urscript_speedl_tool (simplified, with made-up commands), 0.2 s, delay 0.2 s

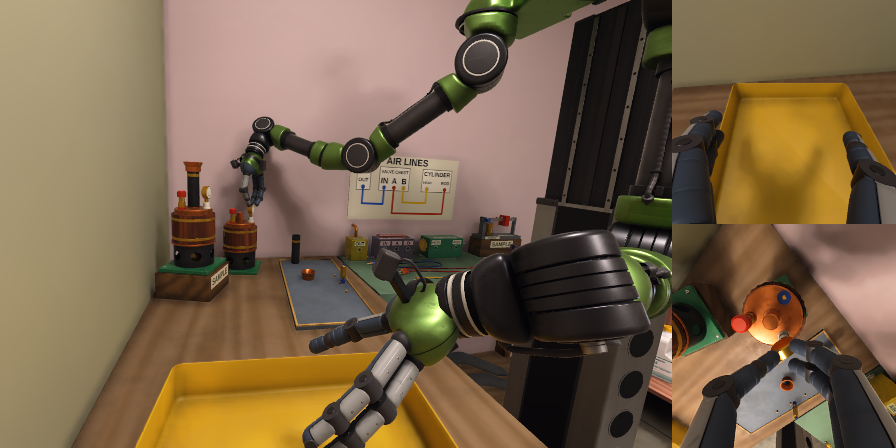R -264 133 1057, -1 100 1, 35 0 94, 9, tips 0 -13 145, 12 15 149, -12 11 147. L 1 213 293, -81 58 -9, -9 3 100, 126, tips 0 75 145, 12 -74 147, -12 -74 147. Base. Camera 361, 1 18 98, 100 -6 0

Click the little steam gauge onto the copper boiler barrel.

right: speedl(in_tool([-0.008, 0.000, -0.056, 0.02, -0.03, -0.02]), a=5)
right: rq_move(238)
right: set_thumb([0.000, 0.000, 0.000])
right: set_index([0.000, -0.005, -0.002])
right: set_middle([0.000, 0.000, 0.000])
left: speedl(in_tool([0.000, 0.000, 0.000, 0.00, 0.00, 0.00]), a=5)
left: rq_move(0)
left: set_thumb([0.000, 0.000, 0.000])
left: set_index([0.000, 0.000, 0.000])
left: set_middle([0.000, 0.000, 0.000])
set_base([0.000, 0.000, 0.00])
